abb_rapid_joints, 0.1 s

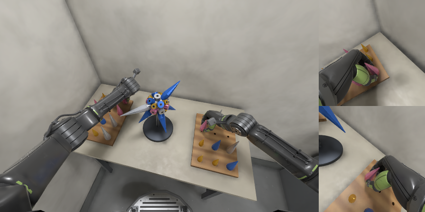R joints 16 51 -39 109 35 -50 45, 451 -220 801, -2 24 -97, 100 6 -1, 12, tips 15 28 124, 16 66 125, 7 43 71, -10 40 63, -21 39 56. L joints 51 13 -58 56 9 -85 114, 630 199 797, 21 -8 -97, -32 -95 1, 12, tips 14 -27 124, 16 -64 125, 7 -44 69, -10 -40 61, -21 -40 55. Torso joints 456. Base. Head 0 52. Camera 99 -1 1418, 61 0 -79, 0 -100 0
T_ROB_R: MoveAbsJ [15.6,50.9,-38.6,108.8,35.0,-50.4,45.1], vmax, fine, tool0;
T_ROB_R: g_MoveTo 11.5;
T_ROB_R: Set_thumb [15.1,28.0,124.0];
T_ROB_R: Set_index [15.7,65.6,125.3];
T_ROB_R: Set_middle [6.5,43.4,70.9];
T_ROB_R: Set_ring [-9.6,39.8,62.9];
T_ROB_R: Set_little [-20.6,38.8,56.5];
T_ROB_L: MoveAbsJ [51.4,13.0,-58.0,56.4,9.4,-85.1,113.7], vmax, fine, tool0;
T_ROB_L: g_MoveTo 11.9;
T_ROB_L: Set_thumb [14.4,-26.8,124.2];
T_ROB_L: Set_index [15.6,-63.8,125.5];
T_ROB_L: Set_middle [6.7,-43.7,68.8];
T_ROB_L: Set_ring [-9.8,-40.2,60.8];
T_ROB_L: Set_little [-21.2,-40.2,54.8];
Set_torso [455.7];
Set_base [0.0,0.0,0.0];
Set_head [0.0,52.0];

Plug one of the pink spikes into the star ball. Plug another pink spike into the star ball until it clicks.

T_ROB_R: MoveAbsJ [15.1,52.2,-34.9,111.8,40.8,-51.9,50.4], vmax, fine, tool0;
T_ROB_R: g_MoveTo 0.0;
T_ROB_R: Set_thumb [16.0,40.7,121.1];
T_ROB_R: Set_index [16.5,52.7,122.3];
T_ROB_R: Set_middle [6.5,43.4,68.7];
T_ROB_R: Set_ring [-9.6,39.9,60.7];
T_ROB_R: Set_little [-20.2,38.8,54.3];
T_ROB_L: MoveAbsJ [52.4,16.8,-56.1,64.1,15.7,-88.9,111.7], vmax, fine, tool0;
T_ROB_L: g_MoveTo 0.0;
T_ROB_L: Set_thumb [15.4,-40.0,121.1];
T_ROB_L: Set_index [17.5,-50.3,121.5];
T_ROB_L: Set_middle [6.7,-43.7,66.2];
T_ROB_L: Set_ring [-9.9,-40.8,58.1];
T_ROB_L: Set_little [-21.2,-40.8,53.2];
Set_torso [456.6];
Set_base [0.1,-0.1,0.0];
Set_head [-0.2,51.9];
